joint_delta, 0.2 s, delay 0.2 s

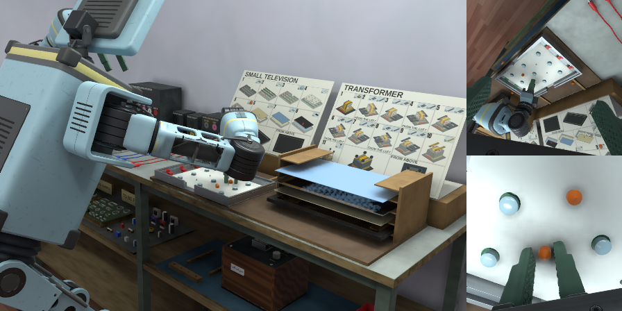R joints 99 35 -68 94 73 -100 17, 545 -190 829, 0 0 -100, -61 79 0, 22. L joints 144 59 -63 119 126 -94 16, 368 193 1174, 17 -45 -88, 86 50 -9, 110. Torso joints 356. Base. Camera -564 -1251 1353, 70 66 -28, 69 -72 3

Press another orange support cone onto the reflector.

R504501506501506495500498 B500500500
